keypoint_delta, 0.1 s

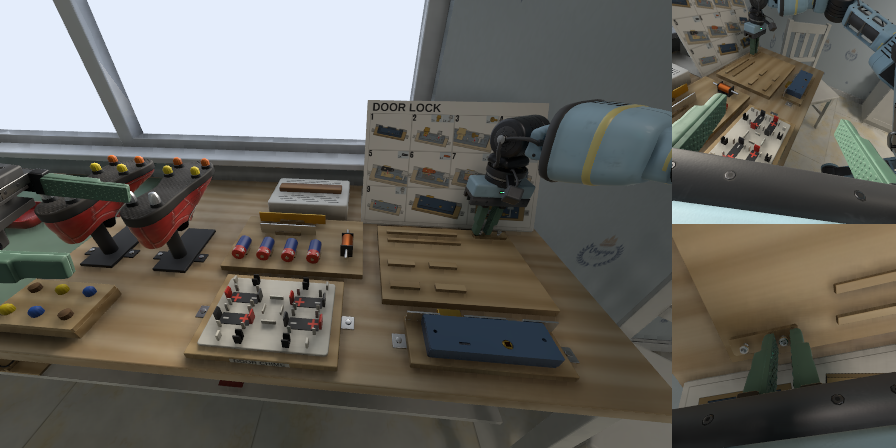R 332 360 477, 0 100 0, -100 0 8, 14. L -238 148 206, 94 26 22, 23 -1 -97, 110. Base. Camera 398, 0 59 81, 100 0 0

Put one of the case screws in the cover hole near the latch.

R500500500486500501514500499 B500500500
